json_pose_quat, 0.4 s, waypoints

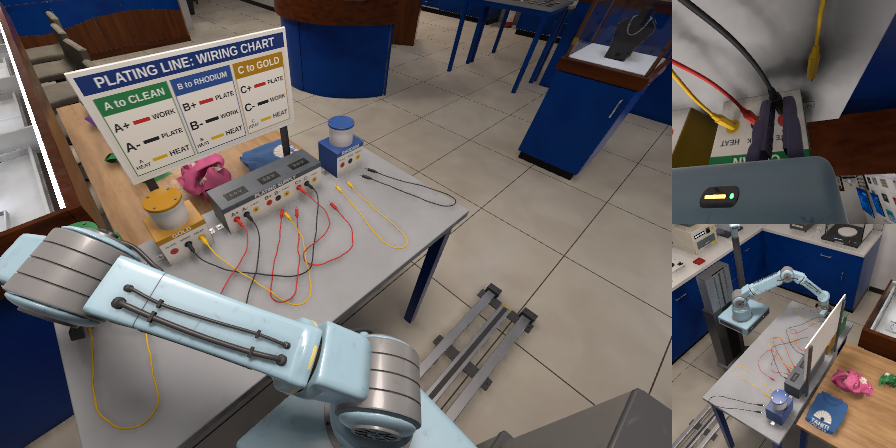R 652 340 60, 27 -1 -96, 0 100 -1, 11. Base. Camera 1 132 715, 52 -45 -73, -65 -76 0
{"arm": {"position": [0.652, 0.340, 0.060], "rotation": [0.136, -0.002, 0.991, -0.005], "gripper": 0.011}, "base": [0.000, 0.000, 0.000]}

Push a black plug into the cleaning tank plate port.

{"arm": {"position": [0.655, 0.339, 0.060], "rotation": [0.137, -0.002, 0.991, -0.005], "gripper": 0.000}}
